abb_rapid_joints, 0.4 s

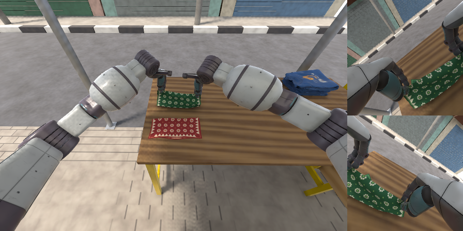R joints 88 38 -68 97 37 -79 63, 828 -139 908, -1 0 -100, 99 -13 -1, 0, tips 23 51 152, 30 71 154, 6 71 154. L joints 80 27 -51 89 35 -77 35, 866 74 913, 0 1 -100, -98 18 0, 0, tips 22 -53 151, 30 -70 153, 6 -67 152. Torso joints 459. Base. Head 0 48. Camera 205 0 1415, 67 0 -74, 0 -100 0
T_ROB_R: MoveAbsJ [88.1,38.2,-68.1,97.4,37.3,-78.9,62.7], vmax, fine, tool0;
T_ROB_R: g_MoveTo 0.0;
T_ROB_R: Set_thumb [23.1,51.1,151.7];
T_ROB_R: Set_index [30.1,71.4,154.1];
T_ROB_R: Set_middle [6.5,70.6,153.6];
T_ROB_L: MoveAbsJ [79.5,26.5,-51.1,88.9,34.9,-77.1,34.8], vmax, fine, tool0;
T_ROB_L: g_MoveTo 0.0;
T_ROB_L: Set_thumb [22.4,-52.7,150.9];
T_ROB_L: Set_index [30.1,-69.5,153.4];
T_ROB_L: Set_middle [6.3,-66.7,152.2];
Set_torso [459.1];
Set_base [0.0,0.0,0.0];
Set_head [0.0,48.1];

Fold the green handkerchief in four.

T_ROB_R: MoveAbsJ [86.8,38.5,-68.0,94.0,36.9,-76.0,61.4], vmax, fine, tool0;
T_ROB_R: Set_thumb [24.8,71.8,143.3];
T_ROB_R: Set_index [29.3,55.4,147.9];
T_ROB_R: Set_middle [6.2,64.0,150.5];
T_ROB_L: MoveAbsJ [80.0,23.3,-52.1,84.0,33.8,-74.6,33.6], vmax, fine, tool0;
T_ROB_L: g_MoveTo 0.2;
T_ROB_L: Set_thumb [24.6,-71.4,143.7];
T_ROB_L: Set_index [29.3,-54.5,147.3];
T_ROB_L: Set_middle [6.6,-62.7,150.1];
Set_head [-0.1,48.1];
